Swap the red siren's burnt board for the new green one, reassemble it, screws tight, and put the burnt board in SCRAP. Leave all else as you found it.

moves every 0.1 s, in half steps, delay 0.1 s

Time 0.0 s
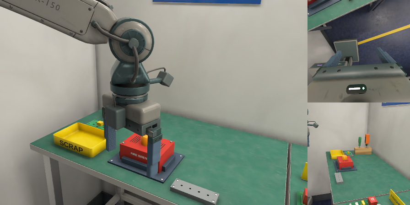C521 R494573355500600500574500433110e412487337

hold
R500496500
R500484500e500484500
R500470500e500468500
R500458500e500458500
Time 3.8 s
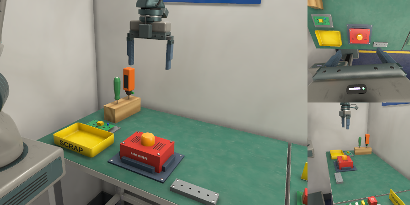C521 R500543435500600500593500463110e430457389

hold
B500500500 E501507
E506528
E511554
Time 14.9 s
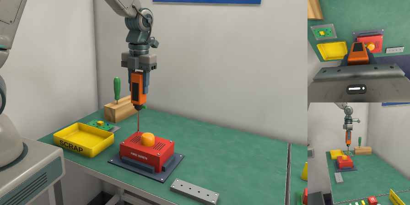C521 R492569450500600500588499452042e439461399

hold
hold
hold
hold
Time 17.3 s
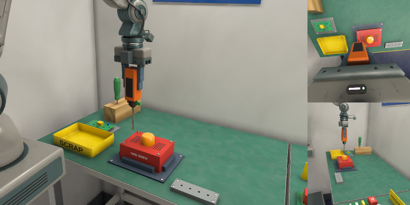C521 R486562440501600500588499452042e431457393

R473498449499500502500
R486508472
R495516488
hold
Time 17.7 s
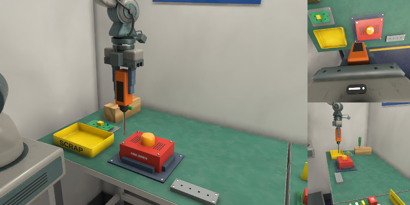C521 R482563431500600500588500452042e422455387

hold
R500498500
hold
hold
R499512497
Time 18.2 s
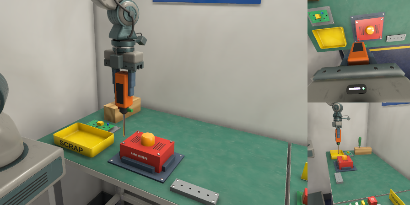C521 R482564431500600500588500452042e423455388

R497522496
R497524496
R498518499
R498516499
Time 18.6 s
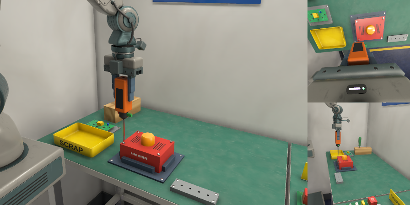C521 R481568430500600500588500452042e425455388

R500512500
R500514500
hold
hold
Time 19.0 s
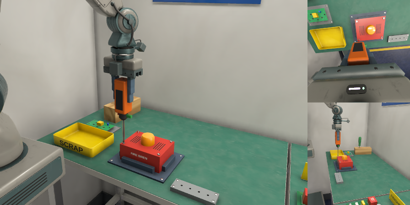C521 R481569430500600500588500452042e426455389

hold
hold
hold
hold
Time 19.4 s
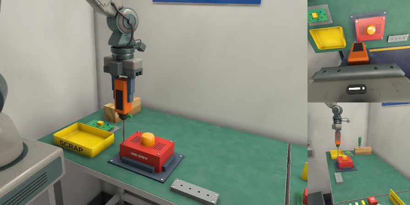C521 R481569430500600500588500452042e426455389

hold
hold
hold
hold
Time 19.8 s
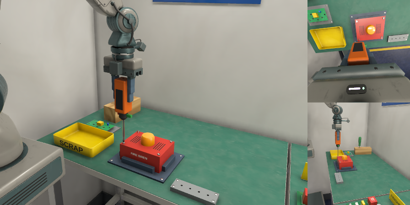C521 R481568430500600500588500452042e426455389

hold
hold
hold
hold
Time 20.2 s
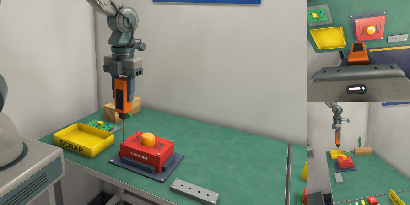C521 R481568430500600500588500452042e425455389

hold
hold
hold
hold
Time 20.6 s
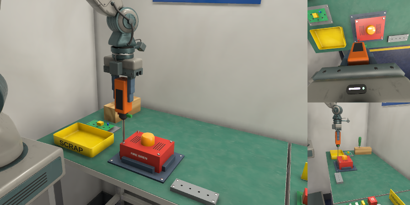C521 R481568430500600500588500452042e426455389

hold
hold
hold
hold
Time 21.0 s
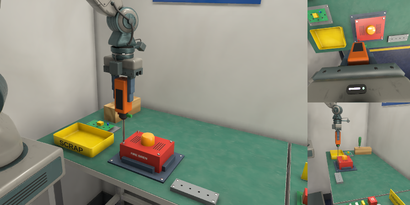C521 R481568430500600500588500452042e425455389

hold
hold
hold
hold
